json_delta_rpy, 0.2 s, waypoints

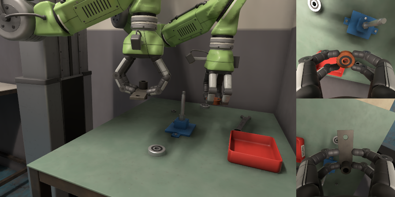R 247 -178 147, 0 0 -100, -99 -10 0, 25, tips 19 -20 130, 18 21 129, -18 21 129, -18 -21 130. L 425 -63 111, -2 0 -100, -10 100 1, 27, tips 18 22 130, 18 -21 130, -18 -21 130, -18 21 129. Base. Camera 373 -645 260, -22 94 -25, 97 24 3

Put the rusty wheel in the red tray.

{"right": {"position": {"x": -0.1, "y": 0.1, "z": 0.5}, "grip": 0.08, "thumb": {"thumb_x": -0.7, "thumb_y": 14.5, "thumb_z": -8.0}, "index": {"index_x": 0.0, "index_y": -22.1, "index_z": -12.0}, "middle": {"middle_x": 0.0, "middle_y": -21.9, "middle_z": -13.0}, "ring": {"ring_x": 0.0, "ring_y": 22.2, "ring_z": -12.1}}, "left": {"position": {"x": 38.4, "y": -22.9, "z": -28.8}, "rotation": {"roll": -0.3, "pitch": -0.6, "yaw": -6.5}, "grip": 0.09, "thumb": {"thumb_x": 0.0, "thumb_y": -10.0, "thumb_z": -6.0}, "index": {"index_x": 0.0, "index_y": 15.0, "index_z": -7.9}, "middle": {"middle_x": 0.0, "middle_y": 15.0, "middle_z": -7.9}, "ring": {"ring_x": 0.0, "ring_y": -15.0, "ring_z": -8.0}}, "base": {"forward": 0.1, "left": 0.0, "turn_left": 0.0}}
